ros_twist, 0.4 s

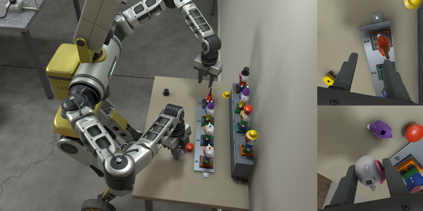R 406 -200 90, 17 -11 -98, 51 86 -1, 39. L 474 144 146, 0 0 -100, 92 -38 0, 38. Base. Camera 432 -844 1110, -11 64 -76, 99 17 0

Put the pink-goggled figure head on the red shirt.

right_twist: {linear: {x: 0.046, y: 0.170, z: 0.075}, angular: {x: 0.00, y: -0.01, z: 1.08}}
right_gripper: {position: 0.034}
left_twist: {linear: {x: -0.085, y: 0.018, z: -0.024}, angular: {x: 0.00, y: -0.01, z: -1.32}}
left_gripper: {position: 0.038}
cmd_vel: {linear: {x: 0.000, y: 0.000}, angular: {z: 0.000}}
